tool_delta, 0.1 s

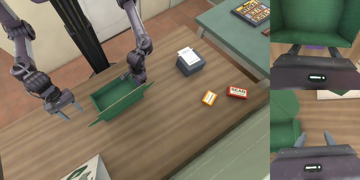R -343 592 157, 25 90 -35, -81 0 -58, 60. L -46 712 381, -1 100 0, -57 0 82, 88. Base. Camera 732, -9 91 41, 100 9 0

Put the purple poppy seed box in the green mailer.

R500500500500500500500 L501500502500500500500 B500500500
